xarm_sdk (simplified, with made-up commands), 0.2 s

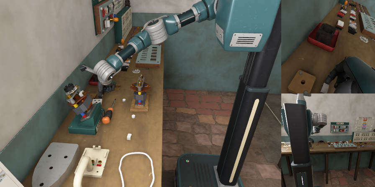R 634 21 819, 26 -1 -97, -6 -100 0, 14, tips 15 27 124, 15 67 125, 6 44 74, -10 40 66, -21 39 60. Base. Camera 347 924 1375, 8 -86 -51, -100 -10 0
arm.set_servo_cartesian([634.2, 20.7, 818.6, -179.8, -15.0, -3.4])
arm.set_gripper_position(120)
arm.move_thumb(15.0, 26.7, 123.8)
arm.move_index(15.4, 66.9, 125.0)
arm.move_middle(6.2, 43.6, 73.9)
arm.move_ring(-10.0, 40.0, 66.0)
arm.move_little(-21.2, 39.3, 59.6)
base.move(0.0, 0.0, 0.0)

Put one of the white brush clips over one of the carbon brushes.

arm.set_servo_cartesian([634.8, 20.5, 816.4, -179.6, -15.2, -3.4])
arm.set_gripper_position(60)
arm.move_thumb(16.0, 32.7, 122.8)
arm.move_index(16.4, 60.9, 124.0)
arm.move_middle(6.2, 43.6, 71.9)
arm.move_ring(-10.0, 40.0, 64.0)
arm.move_little(-21.2, 39.3, 57.6)
